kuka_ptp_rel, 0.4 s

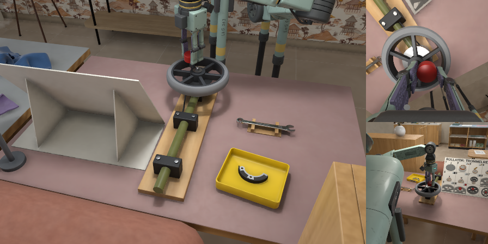R joints -11 110 70 104 65 104 133, 534 -316 972, -1 0 -100, -80 -60 1, 41. Torso joints 565. Base. Camera 1403 -389 1459, -75 4 -66, 7 100 -3

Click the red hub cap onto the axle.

PTP_REL {A1 -2.43, A2 -1.28, A3 0.17, A4 -0.24, A5 1.35, A6 0.39, A7 3.03}
GRIP(32.6)
